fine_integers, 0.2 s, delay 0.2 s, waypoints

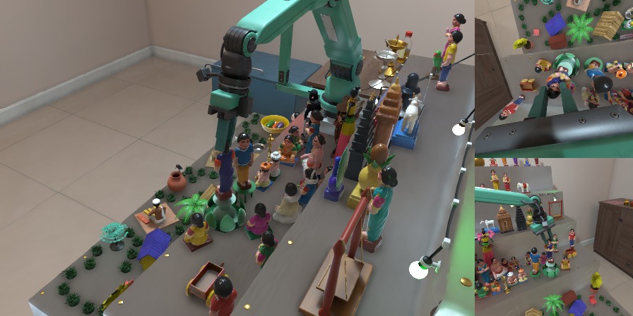R 609 -77 226, 26 -3 -97, -96 -11 -25, 24. Camera 1227 327 701, -70 -42 -57, -52 86 1
60905,-7668,22563,-22100,19931,-3194,2449

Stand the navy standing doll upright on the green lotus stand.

60888,-7713,22264,-22100,19925,-3190,1863
